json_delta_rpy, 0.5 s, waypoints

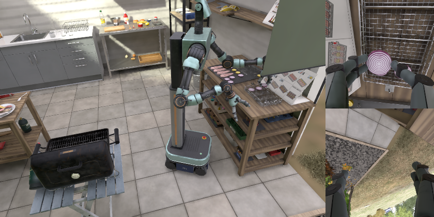R 431 -304 958, 57 1 -82, 46 83 33, 126, tips 0 -75 146, 12 74 147, -12 74 147. L 632 268 892, 12 7 -99, -87 -48 -14, 46, tips 0 31 145, 12 -32 147, -12 -32 147. Base. Camera 292 -1580 1870, -27 77 -58, 95 29 -6

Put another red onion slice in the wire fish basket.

{"right": {"position": {"x": -2.6, "y": 5.8, "z": 3.0}, "rotation": {"roll": -0.4, "pitch": -0.1, "yaw": 0.0}, "thumb": {"thumb_x": 0.0, "thumb_y": 0.1, "thumb_z": 0.0}, "index": {"index_x": 0.0, "index_y": -0.1, "index_z": 0.0}, "middle": {"middle_x": 0.0, "middle_y": -0.1, "middle_z": 0.0}}, "left": {"position": {"x": -2.4, "y": 5.8, "z": -0.1}, "rotation": {"roll": -0.3, "pitch": -0.1, "yaw": 0.0}, "grip": 0.25, "thumb": {"thumb_x": 0.0, "thumb_y": -9.9, "thumb_z": -1.8}, "index": {"index_x": 0.0, "index_y": 8.1, "index_z": -1.2}, "middle": {"middle_x": 0.0, "middle_y": 8.1, "middle_z": -1.2}}, "base": {"forward": 6.6, "left": -13.3, "turn_left": 0.0}}
